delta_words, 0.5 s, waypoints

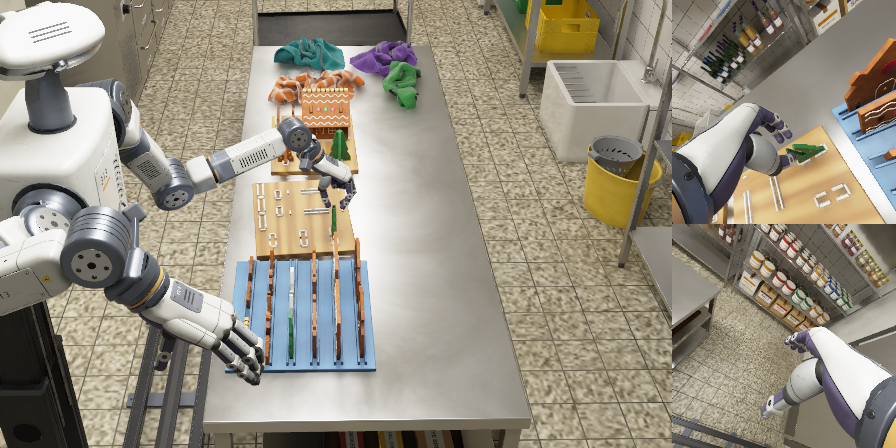R -154 760 746, 0 100 0, 100 0 1, 96, tips 15 -12 123, 21 106 124, 4 106 125, -13 107 122, -28 104 102. L 9 1212 1755, -3 100 0, -99 -3 -11, 21, tips 15 -28 125, 23 -65 125, 6 -65 125, -10 -39 65, -21 -39 59. Base. Camera 2189, 0 59 81, 100 -1 0

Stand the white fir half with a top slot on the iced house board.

R right 0 L up 44 tipaway 0 open 1t500500500i500500500m500500500r500499501l500500500 B500500500
